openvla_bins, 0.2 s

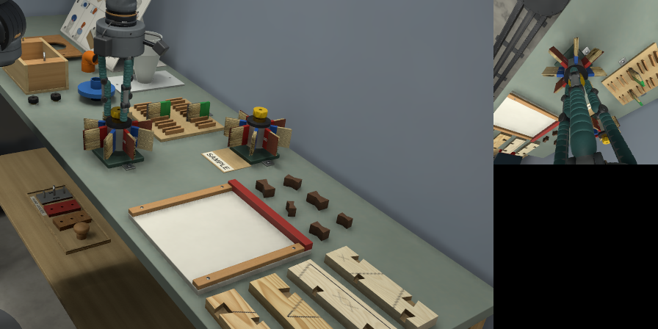R -284 -120 1354, -12 88 47, -57 -45 69, 33. Base. Camera 685, 12 -87 -47

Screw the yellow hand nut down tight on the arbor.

129 128 127 123 163 146 52 128 128 128
